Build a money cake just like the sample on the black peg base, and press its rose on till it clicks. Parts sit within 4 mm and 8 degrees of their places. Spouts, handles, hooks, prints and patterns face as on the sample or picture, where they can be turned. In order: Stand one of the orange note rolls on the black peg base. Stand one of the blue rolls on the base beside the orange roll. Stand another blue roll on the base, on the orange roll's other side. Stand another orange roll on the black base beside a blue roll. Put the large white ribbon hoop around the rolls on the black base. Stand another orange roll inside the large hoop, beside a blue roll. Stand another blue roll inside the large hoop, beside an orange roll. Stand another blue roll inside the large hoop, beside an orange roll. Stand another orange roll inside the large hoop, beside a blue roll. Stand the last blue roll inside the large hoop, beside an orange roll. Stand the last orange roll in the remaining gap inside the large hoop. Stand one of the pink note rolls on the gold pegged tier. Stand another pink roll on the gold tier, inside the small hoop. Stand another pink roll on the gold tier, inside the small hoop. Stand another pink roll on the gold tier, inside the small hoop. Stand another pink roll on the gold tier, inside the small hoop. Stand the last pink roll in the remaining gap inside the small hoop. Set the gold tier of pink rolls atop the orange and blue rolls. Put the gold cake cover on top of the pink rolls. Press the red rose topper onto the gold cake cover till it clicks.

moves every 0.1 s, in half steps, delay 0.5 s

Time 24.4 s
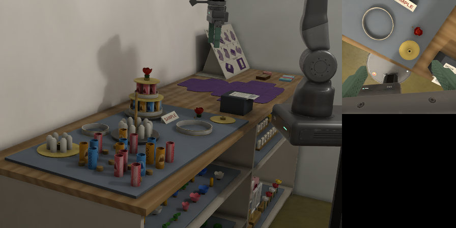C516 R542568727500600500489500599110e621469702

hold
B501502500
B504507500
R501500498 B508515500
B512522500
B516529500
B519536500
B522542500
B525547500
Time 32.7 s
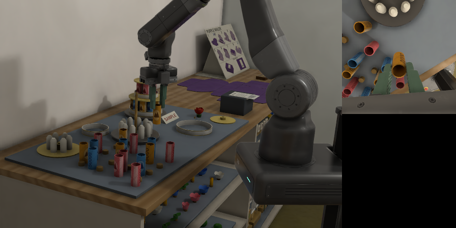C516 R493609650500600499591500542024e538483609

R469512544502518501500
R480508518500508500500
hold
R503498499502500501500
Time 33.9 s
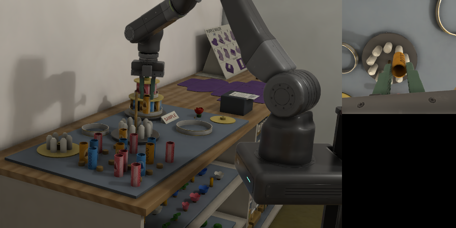C516 R484612683500600500600500494024e529495626

R503528497
R503524497500500500507
R501514498
hold
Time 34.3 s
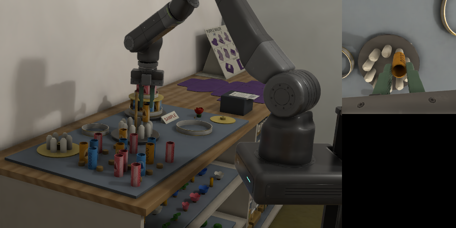C516 R484621683500600500600500494024e526500629

hold
hold
R503498499
hold
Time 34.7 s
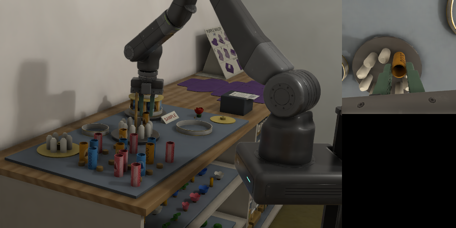C516 R484628683500600500600500494024e523503631

hold
hold
R504474495
R509454488497498501504
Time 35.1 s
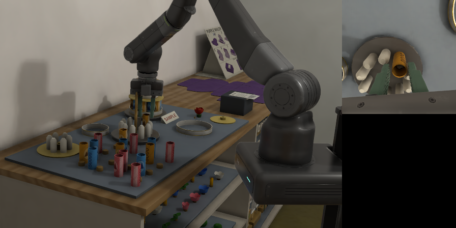C516 R484629683500600500600500494031e523504631

R528452459496496500500
R545466429491494501500
R536482403485490501500
R514496388481486499500
R477504385481486499500
R449506389479486499500
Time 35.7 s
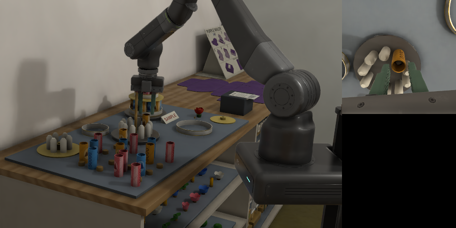C516 R484624682500600499600500495031e525500630

R433508394477486498500
R428508396479486499500
R427506398479486499500
R428506396480486497500
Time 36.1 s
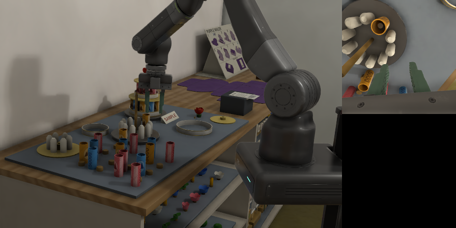C516 R491620664500599490600500502035e530492621

R427508398478486496500
R427508398480486497500
R427506398480486497500
R431506399482488497500
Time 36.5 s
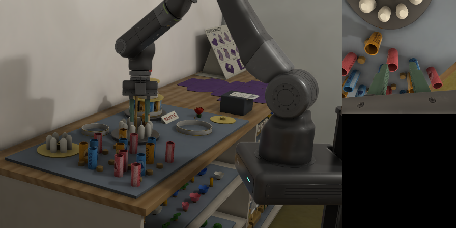C516 R476621638504596474599500514035e520496612

R445506420488492498500
R461502443492496499500
R481500471
hold
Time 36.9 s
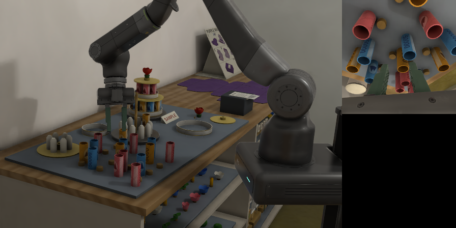C516 R460623616510591461597499524035e509503604

R501498498
R503498499500500500500
R501502498
R500516500
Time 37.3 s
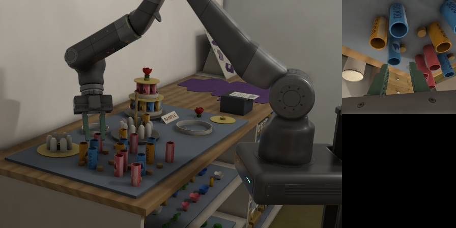C516 R450624601515588454595500530035e503508599

R500530500
R502534501
R503528499
R503516499
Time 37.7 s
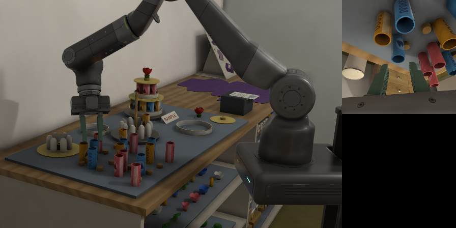C516 R449624600514587454596500530035e503508599

hold
hold
R503498499500500500486
hold
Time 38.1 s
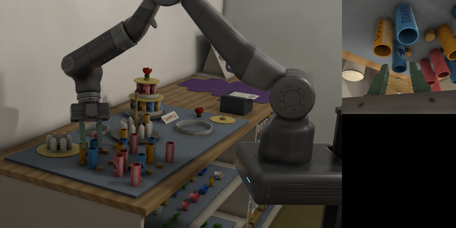C516 R449631600515587454596500530035e500513600

hold
hold
hold
hold
R503474499
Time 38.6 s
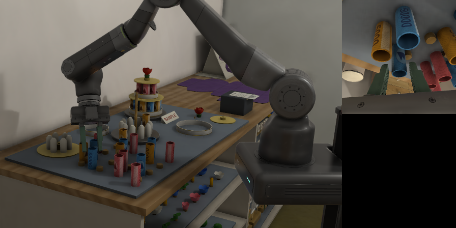C516 R449632600515587454596500530035e500513600

R502450501500496500500
R508432512500486500500
R514428525500472500500
R526442544500450500500
R535464562500432500500
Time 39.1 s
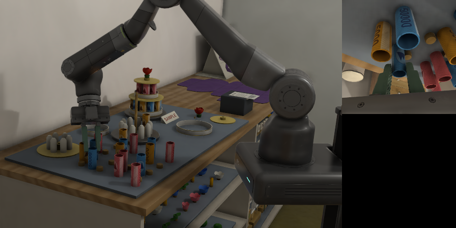C516 R449632600515587454596500530024e499513600

R539484572500420500500
R542492577500412500500
R543494578500408500500
R542496577501408498500
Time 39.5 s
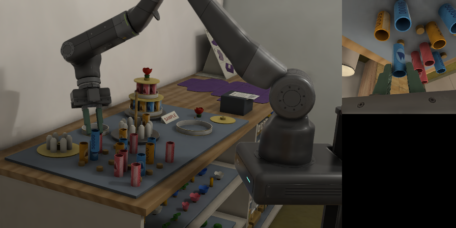C516 R451618604521588457590500544024e504507600

R542496576503408499500
R542496576502408501500
R543496578502408501500
R543496578502408501500
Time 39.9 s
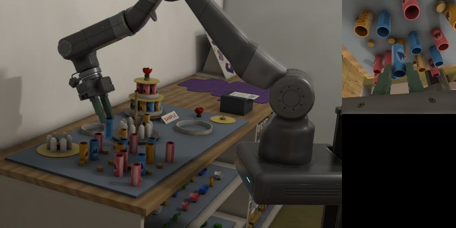C516 R460614623544588480541501591024e503509601

R542496577500406500500
R542496577500406500500
R542496577502408501500
R542496577502410501500
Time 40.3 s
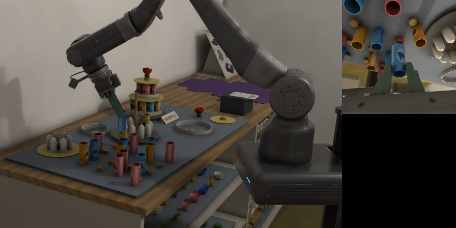C516 R469613639547588512474500597024e507505600

R542496576502418501500
R543496574502430501500
R536496563500452500500
R529498549500472500500
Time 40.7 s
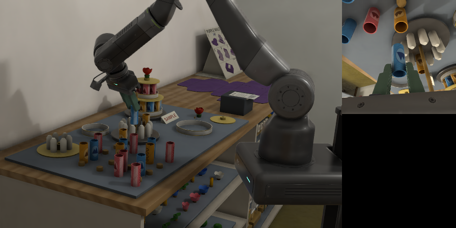C516 R476613654532588536424501565024e514498601

R516498527
R506498507501496503500
hold
R503498497500500500500
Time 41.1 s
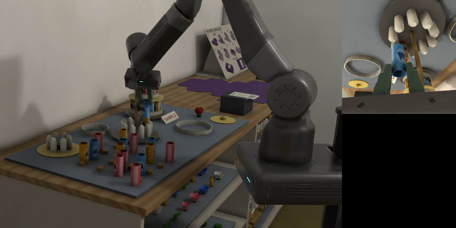C516 R486612673506587548401501511024e527489610

hold
hold
R501516498
R500534500
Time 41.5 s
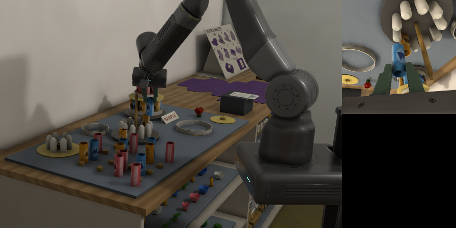C516 R487612676502587549400500505024e529489612

R500546500
R503548499
R503542499
R503534499
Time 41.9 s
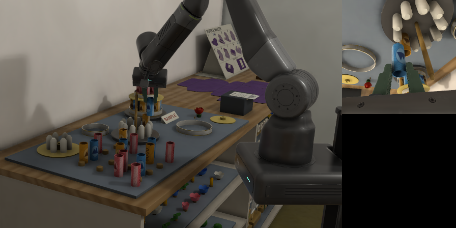C516 R487612676503587549400500505024e529489612

R503528499
R503524497500500500510
R501516496500500500507
hold
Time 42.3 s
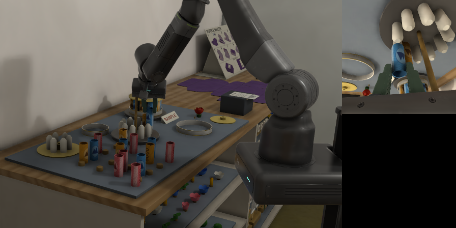C516 R487623676503587549400500506024e523495617

hold
hold
hold
hold
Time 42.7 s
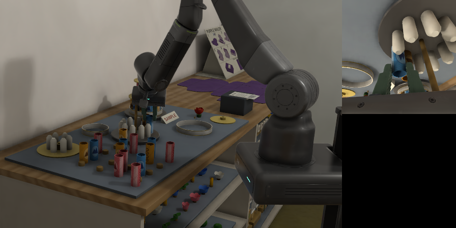C516 R487629676503587549400500506024e520499619

hold
R502478494500502500500
R501460485497506501504
R493464455495520502500
R484484423490538503500
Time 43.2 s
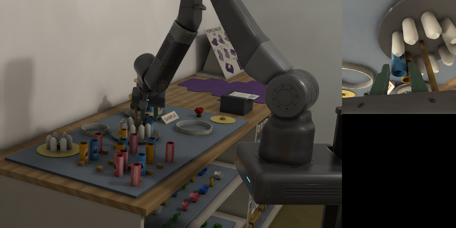C516 R487629676503587549400500506031e520499619

R461496404486552503500
R440502399483560506500
R428504396482562508500
R423502399481564510500
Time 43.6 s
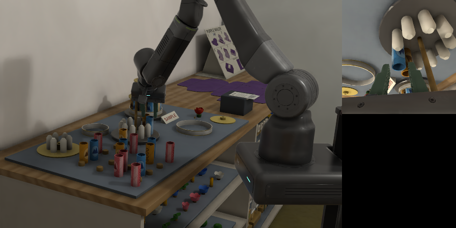C516 R487623672505588546401499512034e522495614

R421502402482564513500
R421502402486564514500
R421502402488564515500
R423502407490560515500
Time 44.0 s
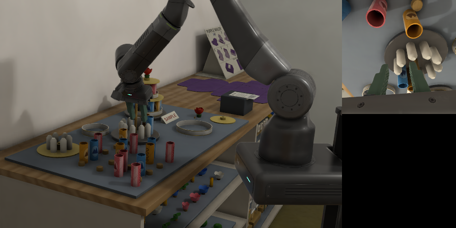C516 R475623651518593531414499552035e515497603

R440502426493546512500
R458502448497530509500
R478500473498514506500
hold
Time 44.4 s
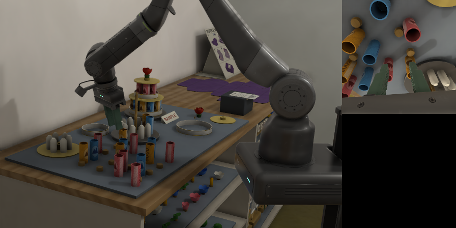C516 R460624632519597514443499582035e509501597

hold
hold
hold
hold
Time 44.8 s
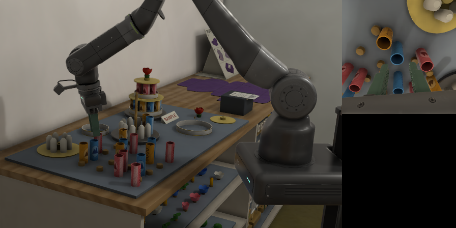C516 R448624618514599505470500595035e505504591

R501516498
R501532498
R501536498
R503528499
R503516499
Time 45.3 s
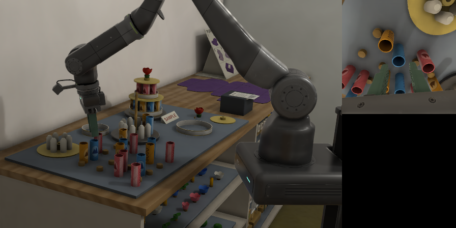C516 R448624618513599504470500595035e505505591

hold
hold
R502498501500500500487
hold
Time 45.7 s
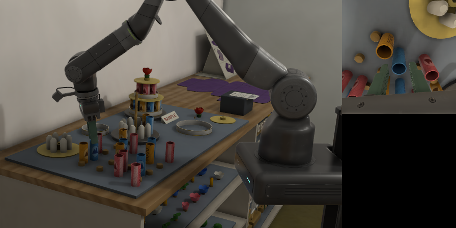C516 R448631617514599504470500595035e502508591

hold
hold
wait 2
R503472499500500500497
R502442501500502500500
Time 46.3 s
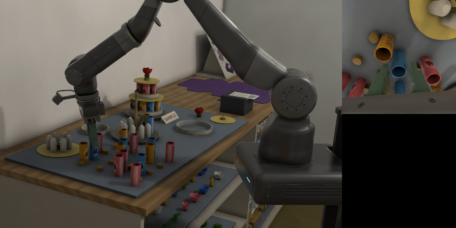C516 R448632618514599504470500595025e501509591

R505416515499510502500
R511410534500522500500
R518430571500536500500
R524464603500548500500
R528488619500552500500
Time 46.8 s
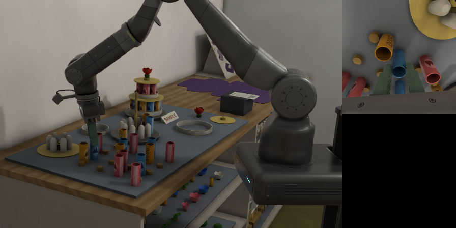C516 R448630618514599504470500595024e502508591

R529496622500552500500
R529498622500554500500
R531498623502554501500
R534498621502552501500
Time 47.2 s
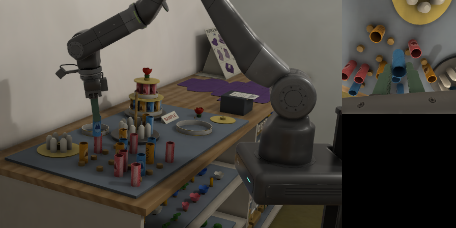C516 R450613626514599502485500599024e510500595

R540498617500552500500
R559498605500550500500
R577498586502548501500
R577496556502536501500
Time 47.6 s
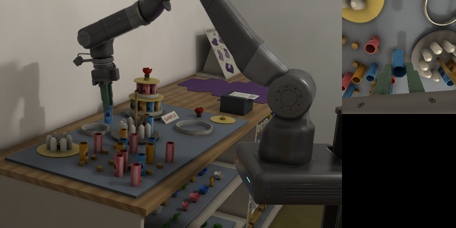C516 R456612656513599495530500595024e512504615

R564498530501522498500
R536498513501510498500
R512498502
hold
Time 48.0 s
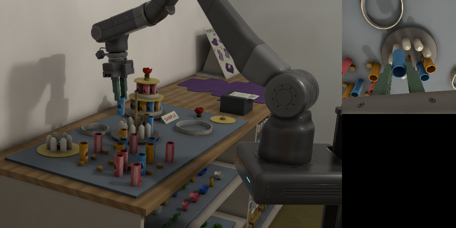C516 R466612680510599491564500577024e518507629

hold
hold
hold
hold
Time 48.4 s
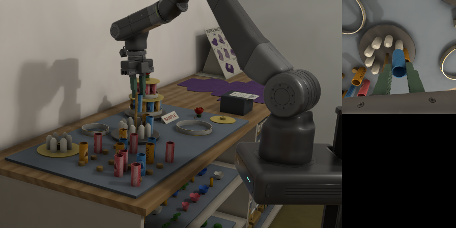C516 R477612687509599490575500566024e522505632

R503498497
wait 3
R502514501
R502532501
R501546498
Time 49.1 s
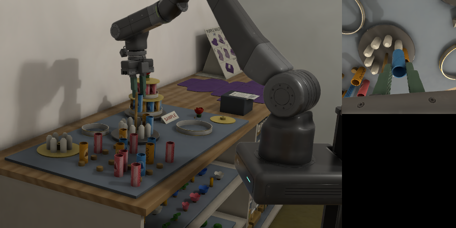C516 R477612687510599490575500567024e522505632

R501548498
R503544499
R503534499
R503528499
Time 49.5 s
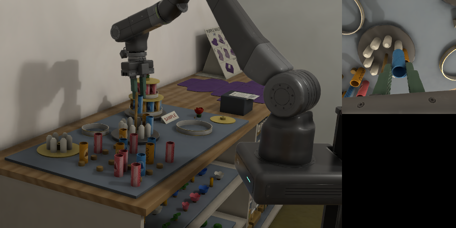C516 R477615687510599490575500567024e521506633

R503524499502500501507
R503514499
hold
hold
